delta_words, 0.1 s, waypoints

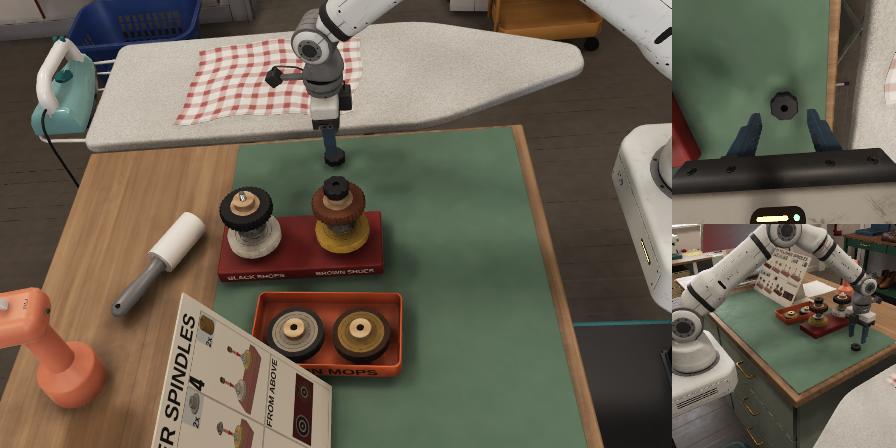R -96 832 919, 0 100 1, 3 -1 100, 54. Base. Camera 903, -8 76 65, 99 10 0

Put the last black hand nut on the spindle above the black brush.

R down 42 B499500500
